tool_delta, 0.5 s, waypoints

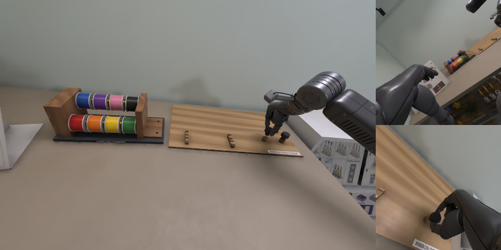R 338 311 455, 11 99 0, 2 0 100, 13, tips 15 26 124, 15 64 126, 6 44 70, -10 40 62, -21 40 56. L -324 107 -179, 2 87 50, -3 50 -87, 96, tips 15 12 123, 21 -106 124, 4 -106 125, -13 -107 122, -28 -104 102. Base. Head -24 20. Camera 1174, 7 58 81, 99 -13 0

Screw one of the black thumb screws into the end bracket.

R568506467500500494487t501512497i501488497m500500495r500501495l500500497 L500500500 B500500500
